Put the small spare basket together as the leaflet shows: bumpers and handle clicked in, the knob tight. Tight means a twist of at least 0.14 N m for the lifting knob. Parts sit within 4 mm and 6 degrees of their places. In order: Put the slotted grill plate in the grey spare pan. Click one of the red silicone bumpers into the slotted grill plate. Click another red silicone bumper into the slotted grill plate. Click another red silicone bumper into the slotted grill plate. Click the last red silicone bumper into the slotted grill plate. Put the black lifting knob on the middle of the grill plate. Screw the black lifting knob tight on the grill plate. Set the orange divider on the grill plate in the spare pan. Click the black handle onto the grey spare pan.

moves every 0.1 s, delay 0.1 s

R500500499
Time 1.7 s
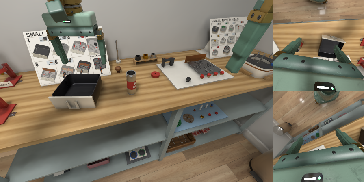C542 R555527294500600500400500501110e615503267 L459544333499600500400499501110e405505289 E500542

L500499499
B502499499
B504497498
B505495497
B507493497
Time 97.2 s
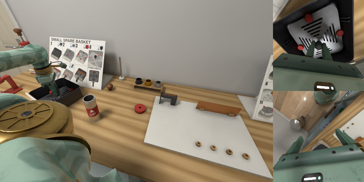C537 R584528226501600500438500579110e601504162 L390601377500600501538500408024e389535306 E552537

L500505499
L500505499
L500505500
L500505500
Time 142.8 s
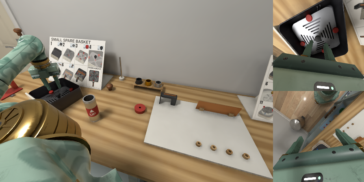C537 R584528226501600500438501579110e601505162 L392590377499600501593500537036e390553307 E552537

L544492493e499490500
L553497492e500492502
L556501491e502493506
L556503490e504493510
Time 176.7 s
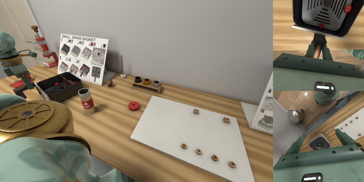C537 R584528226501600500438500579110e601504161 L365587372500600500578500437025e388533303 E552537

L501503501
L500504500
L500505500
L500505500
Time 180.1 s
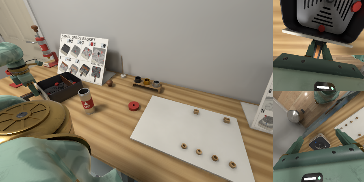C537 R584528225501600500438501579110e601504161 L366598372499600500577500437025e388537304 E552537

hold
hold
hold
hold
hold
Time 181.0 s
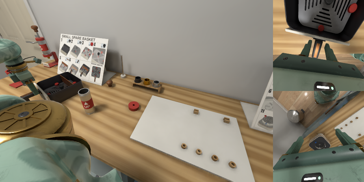C537 R584528225501600500438501579110e601504161 L366592372499600501577501437044e388534303 E552537

L507463492e499482491
L511465488e498483486
L513471486499500499500e498484485
L512479487
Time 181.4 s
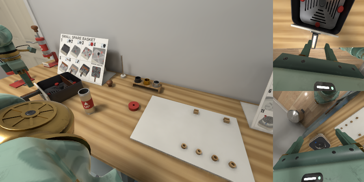C537 R584528226501600500438501579110e601504162 L370578368499600501577501437044e387527298 E552537

L509486490
L506491494
L503495497
hold
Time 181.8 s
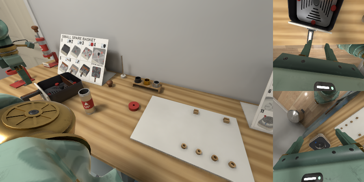C537 R584529226501600500438501579110e601504161 L373574365500600500577500437044e387523295 E552537

hold
hold
hold
hold
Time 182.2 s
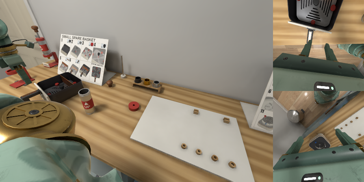C537 R584529226501600500438500579110e601504161 L373574365500600500578500437044e387523295 E552537

L500500500
hold
hold
hold
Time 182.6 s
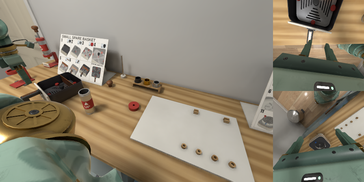C537 R584529226501600500438500579110e601504161 L373574365500600500578500437044e387523295 E552537

hold
hold
hold
hold
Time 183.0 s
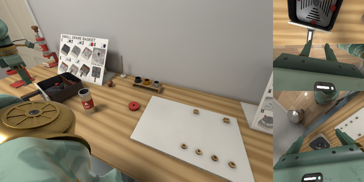C537 R584529226501600500438500579110e601504161 L373574365500600500578500437044e387523295 E552537

done
